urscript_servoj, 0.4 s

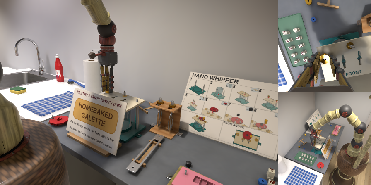R joints -9 8 31 98 1 43 19, 546 80 178, -1 0 -100, -19 -98 0, 29. Torso joints 339. Base. Camera -62 -515 448, 78 53 -33, 57 -82 3
servoj([-0.1491, 0.1329, 0.5450, 1.7054, 0.0092, 0.7571, 0.3373])
rq_move(200)
set_torso([0.339])
set_base([0.000, 0.000, 0.0000])

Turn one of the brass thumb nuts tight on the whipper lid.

servoj([-0.1543, 0.1333, 0.5451, 1.7044, -0.0031, 0.7646, 1.3445])
rq_move(215)
set_base([0.000, 0.000, 0.0001])
